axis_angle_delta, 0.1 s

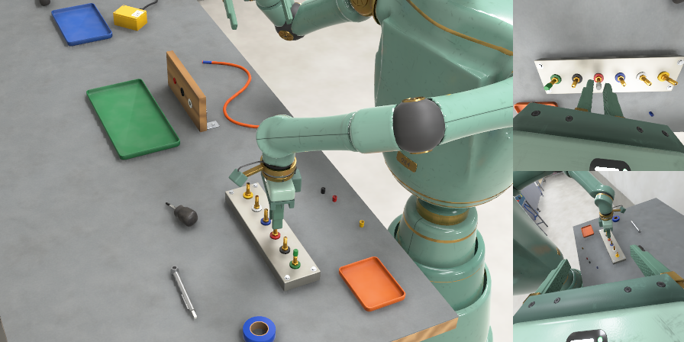R 304 -329 343, 32 82 -48, 94 -35 2, 110. L 471 -39 75, 0 0 -100, -44 -90 0, 19. Camera 1263 975 1238, -46 -63 -63, -81 58 1

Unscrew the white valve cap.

left position: 0.0 0.0 0.0; gripper: 0.8
